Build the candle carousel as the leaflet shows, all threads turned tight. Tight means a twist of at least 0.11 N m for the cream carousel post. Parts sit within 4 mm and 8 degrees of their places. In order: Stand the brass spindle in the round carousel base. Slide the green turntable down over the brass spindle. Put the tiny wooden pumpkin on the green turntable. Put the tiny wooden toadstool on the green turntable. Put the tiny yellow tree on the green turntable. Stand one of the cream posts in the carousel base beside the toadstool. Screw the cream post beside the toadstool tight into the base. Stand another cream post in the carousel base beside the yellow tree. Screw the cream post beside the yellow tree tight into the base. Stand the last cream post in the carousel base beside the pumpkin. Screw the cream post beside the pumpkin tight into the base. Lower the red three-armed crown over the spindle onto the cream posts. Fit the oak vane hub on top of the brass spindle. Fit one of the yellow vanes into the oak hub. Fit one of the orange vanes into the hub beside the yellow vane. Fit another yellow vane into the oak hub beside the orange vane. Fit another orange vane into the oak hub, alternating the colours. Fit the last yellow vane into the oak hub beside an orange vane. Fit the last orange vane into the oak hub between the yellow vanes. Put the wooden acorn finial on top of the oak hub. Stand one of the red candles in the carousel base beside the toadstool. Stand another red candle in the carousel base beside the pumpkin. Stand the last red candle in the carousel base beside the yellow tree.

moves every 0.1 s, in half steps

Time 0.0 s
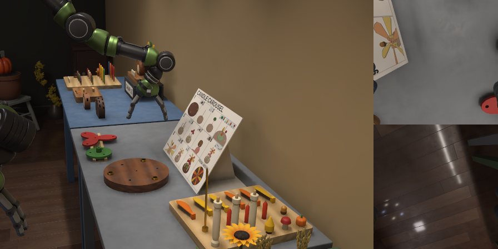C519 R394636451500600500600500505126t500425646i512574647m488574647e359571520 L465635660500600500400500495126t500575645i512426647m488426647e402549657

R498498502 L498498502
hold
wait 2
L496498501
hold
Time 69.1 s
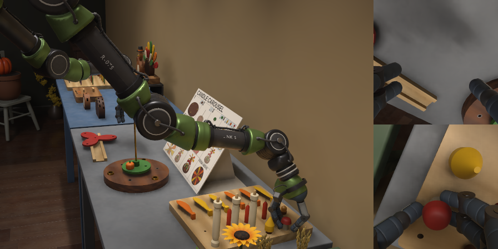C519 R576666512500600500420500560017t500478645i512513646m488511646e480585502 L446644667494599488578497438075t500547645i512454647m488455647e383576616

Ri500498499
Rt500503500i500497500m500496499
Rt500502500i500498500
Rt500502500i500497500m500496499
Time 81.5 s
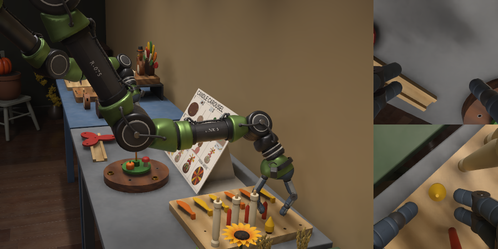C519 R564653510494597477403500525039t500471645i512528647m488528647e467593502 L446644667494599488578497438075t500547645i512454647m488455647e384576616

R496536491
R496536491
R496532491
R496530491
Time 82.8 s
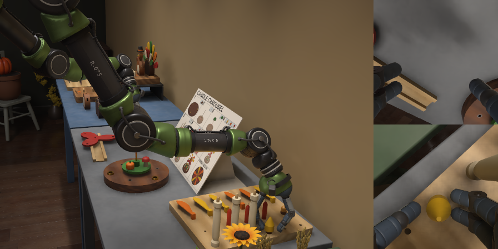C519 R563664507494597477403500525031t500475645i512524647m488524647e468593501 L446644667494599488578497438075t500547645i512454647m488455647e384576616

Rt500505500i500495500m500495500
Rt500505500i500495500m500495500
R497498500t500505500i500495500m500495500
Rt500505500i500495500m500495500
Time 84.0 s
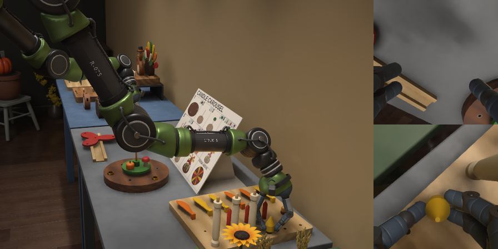C519 R563664507494597477403500525019t500482645i512518647m488518646e468593501 L446644667494599488578497438075t500547645i512454647m488455647e384576616

hold
R497488500m500495499
R497476500t500505499
R496466501
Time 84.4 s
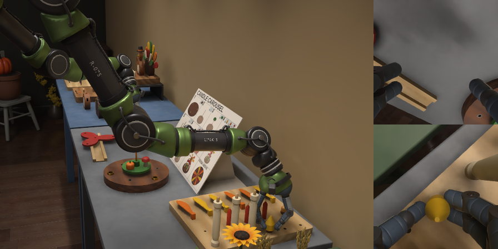C519 R563663507494597477403500525019t500482645i512518646m488518646e467594501 L446644667494599488578497438075t500547645i512454647m488455647e383576616

R496458505
R489450520t500505498
R482440537503502500500i500495499
R470436562
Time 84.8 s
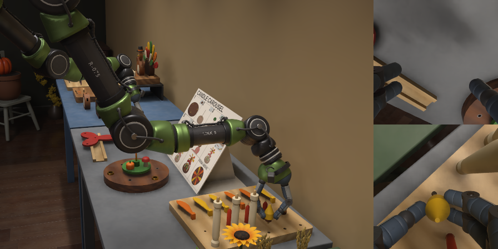C519 R562655510494597477403500525018t500482645i512518647m488518647e466594502 L446644667494599488578497438075t500547645i512454647m488455647e384576616

R460434582504504502500t500505498
R451442598502506503500t500506498i500495498m500495498
R446448604502508503500
R443456606502508503500
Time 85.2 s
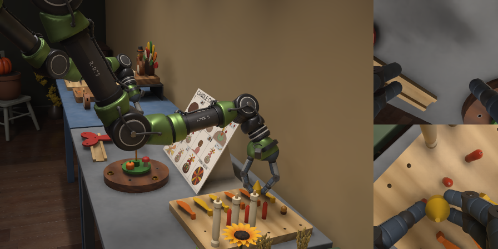C519 R554644526492597479404498528018t500482645i512517646m488518646e463595506 L446644667494599488578497438075t500547645i512454647m488455647e384576616

R440462606502506503500
R436468604502506503500
R431472604502506503500
R429474604501506502500
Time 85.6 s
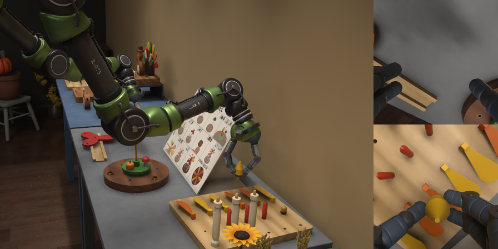C519 R543638546490598480405496532018t500482645i512517646m488518646e461594513 L446644667494599488578497438075t500547645i512454647m488455647e383576616

R426476603500506500500
R424480600500506500500
R420482598500506500500
R416484593499506498500
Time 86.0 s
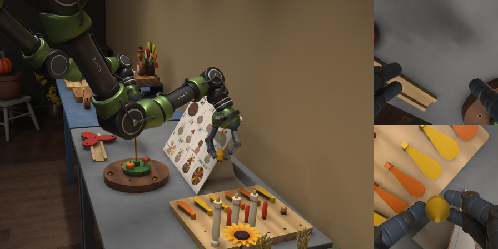C519 R529635564489598481406497535018t500482645i512517646m488518646e458593521 L446644667494599488578497438075t500547645i512454647m488455647e383576616

R413486592499506498500
R409490590498504497500
R407492587499504496500
R403494585498504494500
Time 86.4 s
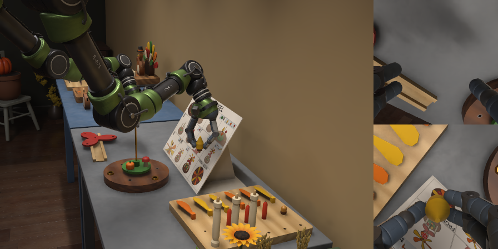C519 R514633581491597479408500538018t500482645i512517646m488518646e453591528 L446644667494599488578497438075t500547645i512454647m488455647e383576616

R401496582498502494500
R397498577497502492500
R394502572497500492500
R392504569499500491500
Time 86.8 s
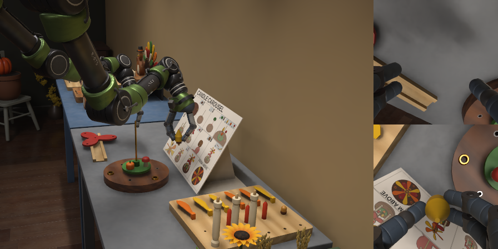C519 R496633595496597478408505539018t500482645i512517646m488518646e447589536 L446644667494599488578497438075t500547645i512454647m488455647e383576616

R391508564499498491500
R388514556499496491500
R386522550500496493500
R385532542501494494500
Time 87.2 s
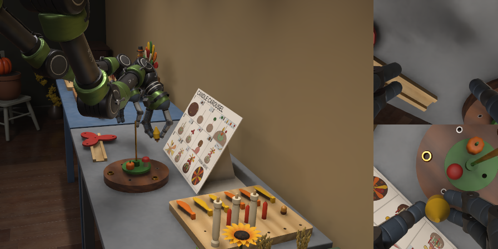C519 R476635607502597477408511537018t500482645i512517646m488518646e438587542 L446644667494599488578497438075t500547645i512454647m488455647e383576616

R390544531502492499500
R409558513503492505500
R433568495505494514500
R466568482505498518500
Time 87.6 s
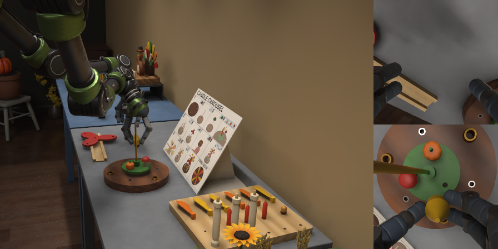C519 R458645610502598478406509533018t500482645i512517646m488518646e432587542 L445644667494599488578497438075t500547645i512454647m488455647e383576616

R488560476507500520500
R500536483
R502516489
hold
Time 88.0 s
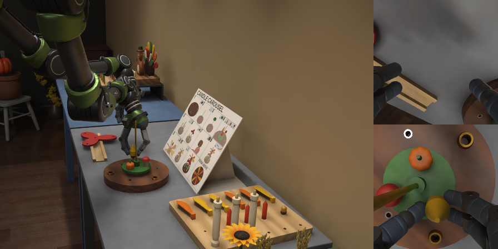C519 R457653608493598481406500533018t500482645i512517646m488518646e433589539 L446644667494599488578497438075t500547645i512454647m488455647e384576616

hold
hold
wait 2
R502498496
hold
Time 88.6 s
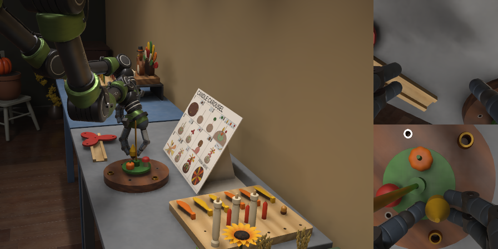C519 R457653608493598481406500533018t500482645i512517646m488518646e433590539 L446644667494599488578497438075t500547645i512454647m488455647e383576616

R502500496
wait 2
R500498497
hold
R499502496503500500500
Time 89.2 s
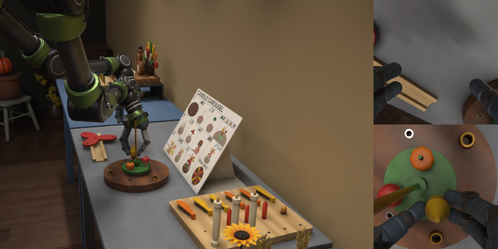C519 R457653608493598481406500533018t500482645i512517646m488518646e433590539 L446644667494599488578497438075t500547645i512454647m488455647e383576616

R499508496504500499500
R498512497
R499512498
R499512498502500499500
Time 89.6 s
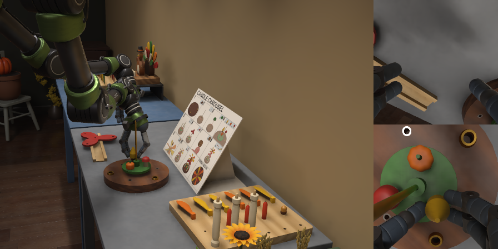C519 R457655607494598483406500533018t500482645i512517646m488518646e433590538 L446644667494599488578497438075t500547645i512454647m488455647e383576616

R500512497
R500512497
R500512497
hold
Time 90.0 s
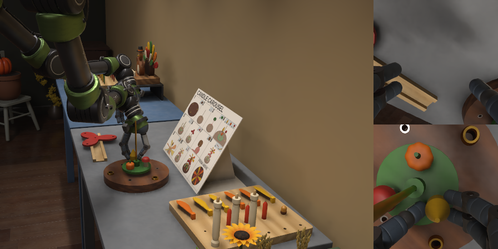C519 R457658608494598483406500533018t500482645i512517646m488518646e433590538 L446644667494599488578497438075t500547645i512454647m488455647e383576616

hold
hold
Rt500504499i500496499m500496499
Rt500501500i500499500m500499500
Rt500499500i500501500m500501500
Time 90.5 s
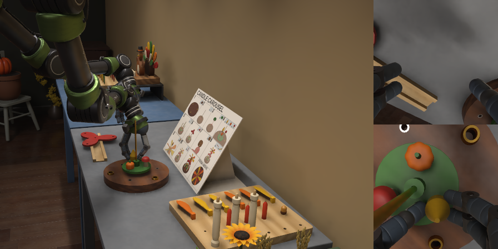C519 R457658608494598483406500533019t500482645i512518646m488518646e433590538 L446644667494599488578497438075t500547645i512454647m488455647e383576616

Rt500498500i500502500m500502500
Rt500497500i500503500m500503500
Rt500496500i500504500m500504500
Rt500494500i500505500m500505500
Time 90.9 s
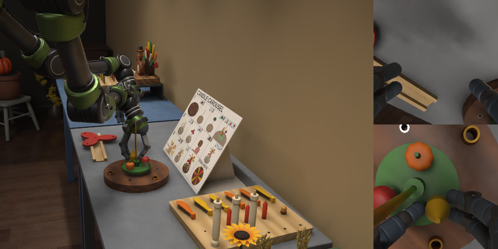C519 R457658608494598483406500533025t500479645i512520647m488521647e433590538 L446644667494599488578497438075t500547645i512454647m488455647e383576616

hold
Ri500503500
hold
R499496498
R500480500
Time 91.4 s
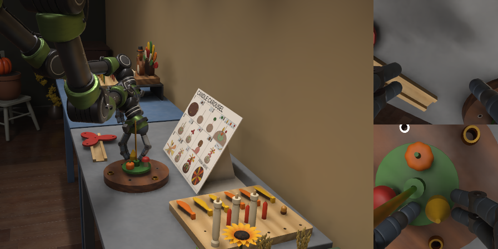C519 R457658608494598483406500533033t500474645i512525647m488525647e433590538 L446644667494599488578497438075t500547645i512454647m488455647e383576616

R502462503
R503450508
R505446507
R507442507
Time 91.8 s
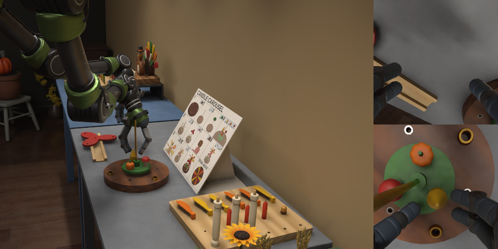C519 R458650609494598483406500533033t500474645i512525647m488525647e433590538 L446644667494599488578497438075t500547645i512454647m488455647e383576616

R513440505502502499500
R539440500504504495500
R568442489509508491500
R596452477511512488500
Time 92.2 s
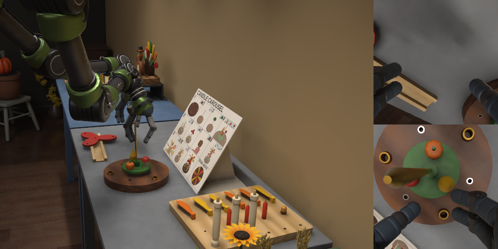C519 R464640610496599486407502536033t500474645i512525647m488525647e435590538 L445644667494599488578497438075t500547645i512454647m488455647e383576616

R610464465511514488500
R614474454511514485500
R614478447511512485500
R611480442510512486500
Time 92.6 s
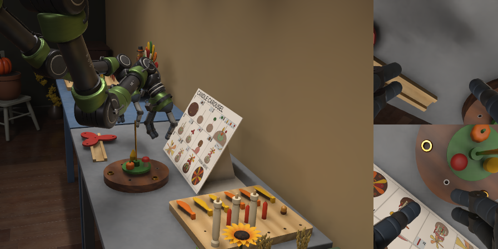C519 R484634603504600493410506544033t500474645i512525647m488525647e440592533 L446644667494599488578497438075t500547645i512454647m488455647e383576616

R607480437510512486500
R605480431508512487500
R603480428508510487500
R601478424508510487500
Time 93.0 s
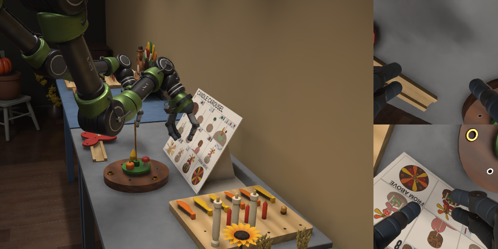C519 R504631591511599498414510550033t500474645i512525647m488525647e444595525 L446644667494599488578497438075t500547645i512454647m488455647e383576616

R597478422507510485500
R597476422505510487500
R594474422505510487500
R596474425505510487500
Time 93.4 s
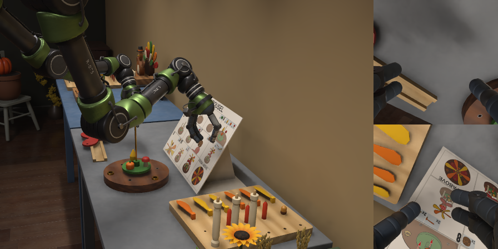C519 R522627578518598501418514556033t500474645i512525647m488525647e448596519 L446644667494599488578497438075t500547645i512454647m488455647e383576616

R598474427507508485500
R604476432509508484500
R606476438509508481500
R611478449511508480500
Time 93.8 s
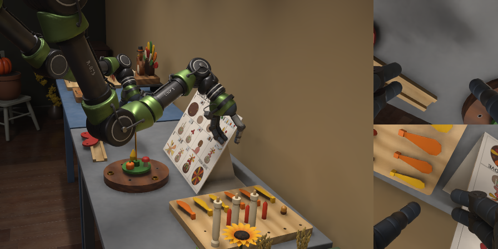C519 R541623566527596505423519561033t500474645i512525647m488525647e452596515 L446644667494599488578497438075t500547645i512454647m488455647e383576616

R613482460511508480500
R615484468512510479500
R605488475513508481500
R570490485510506486500
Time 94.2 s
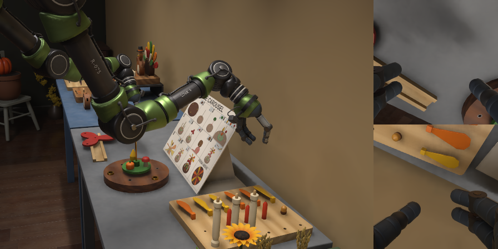C519 R561620560538592510429523567033t500474645i512525647m488525647e460594515 L446644667494599488578497438075t500547645i512454647m488455647e383576616

R533494494
hold
R497498500
hold
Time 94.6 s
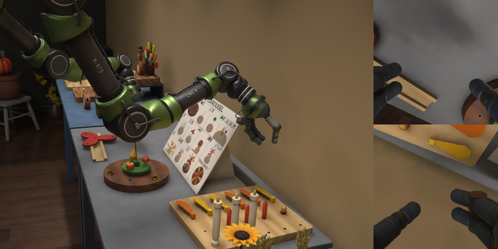C519 R566619559541590511430523568033t500474645i512525647m488525647e462593515 L446644667494599488578497438075t500547645i512454647m488455647e383576616

hold
hold
hold
R496500501
hold
